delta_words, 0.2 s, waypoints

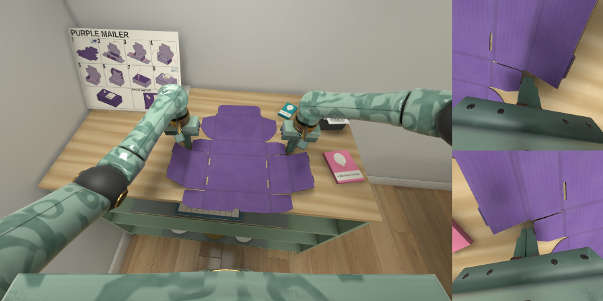R 231 571 407, -5 100 1, -100 -5 6, 0. L -139 570 428, 5 100 -1, -100 5 6, 0. Base. Head 0 55. Camera 1397, 0 82 57, 100 0 0

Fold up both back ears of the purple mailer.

R right 2 down 12 tipleft 1 open 5 L left 2 down 12 away 1 tipright 1 B500500500
